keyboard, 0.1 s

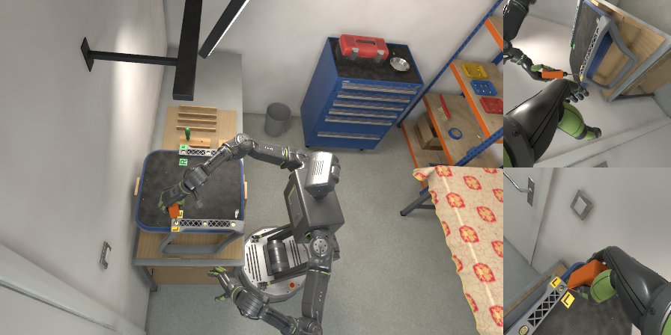R -160 1264 560, -1 100 -1, -95 -1 -31, 36, tips 14 22 124, 20 72 126, 4 74 125, -13 65 121, -27 68 109. L 40 1320 264, -58 81 -9, 13 -1 -99, 73, tips 15 -3 125, 21 -91 126, 4 -91 125, -13 -91 122, -27 -92 108. Base. Camera 2486, 11 84 53, 99 -13 0

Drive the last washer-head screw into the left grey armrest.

R> e1 x15 ring 0 2 1 L> x1
